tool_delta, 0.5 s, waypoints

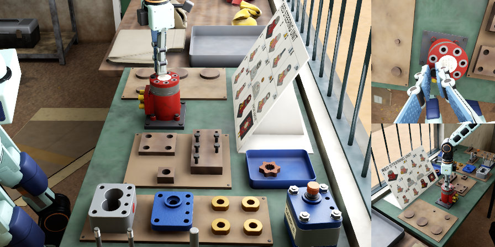R -83 558 1184, 0 100 1, 37 1 -93, 12. Base. Camera 1527, -1 53 85, 100 2 0

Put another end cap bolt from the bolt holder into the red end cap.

R500501501500500518515 B500500500
